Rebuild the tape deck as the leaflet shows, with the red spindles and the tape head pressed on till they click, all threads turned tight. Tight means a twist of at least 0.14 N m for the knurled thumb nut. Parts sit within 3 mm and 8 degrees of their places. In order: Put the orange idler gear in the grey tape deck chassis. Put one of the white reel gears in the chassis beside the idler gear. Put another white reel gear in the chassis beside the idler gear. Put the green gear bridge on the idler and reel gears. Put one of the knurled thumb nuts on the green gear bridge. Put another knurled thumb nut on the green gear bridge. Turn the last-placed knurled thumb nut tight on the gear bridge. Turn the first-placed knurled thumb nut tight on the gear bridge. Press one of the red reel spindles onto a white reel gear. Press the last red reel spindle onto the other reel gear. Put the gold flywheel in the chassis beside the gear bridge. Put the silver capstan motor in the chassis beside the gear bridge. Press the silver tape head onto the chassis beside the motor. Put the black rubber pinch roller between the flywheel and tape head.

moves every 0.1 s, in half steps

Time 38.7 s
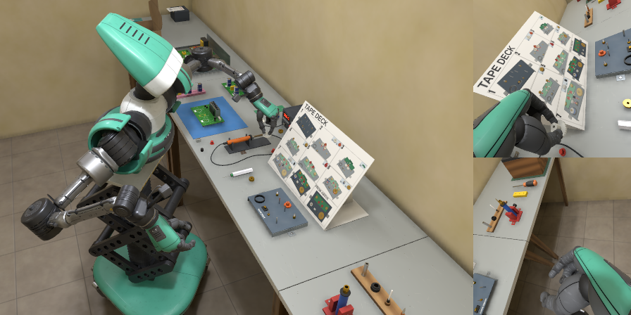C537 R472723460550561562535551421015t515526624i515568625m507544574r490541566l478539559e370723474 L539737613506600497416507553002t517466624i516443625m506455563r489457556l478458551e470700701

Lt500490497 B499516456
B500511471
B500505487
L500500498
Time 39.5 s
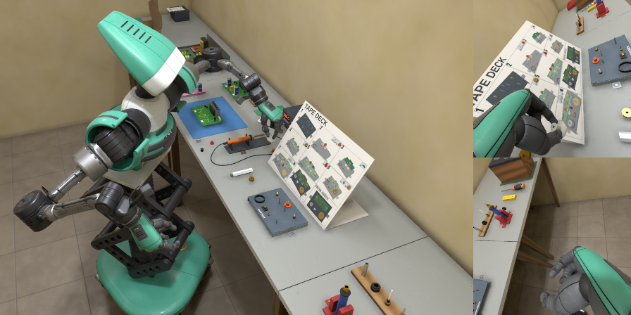C537 R463723459554561558529551419015t515526624i515568625m507544574r490541566l478539559e361723482 L542737608506600496420507559002t516466624i516443625m506455563r489457556l478458551e481700700

hold
hold
L500490480500496500500
L502486456500490500500
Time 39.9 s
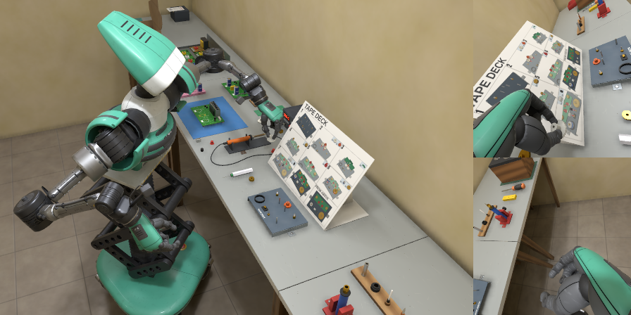C537 R463723460554561558529551419015t515526624i515568625m507544574r490541566l478539559e361723482 L542736605506600496418507557002t516466624i516443625m506455563r489457556l478458551e483701699

L503490425500478500500
L506500407500470500500
L505504401502464500500
L505506403502462500500e588540382
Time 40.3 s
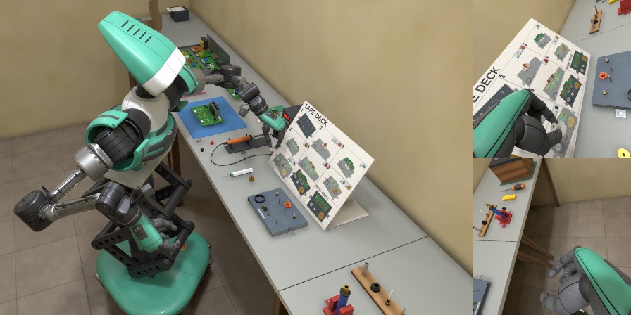C537 R464723459554561558529551419015t515526624i515568625m507544574r490541566l478539559e361723482 L543736590505600497409506542002t516466624i516443625m506455563r489457556l478458551e501712683

L504506409502460498500
L502506413500460498500
L503504415500462498500
L504504415500462498500
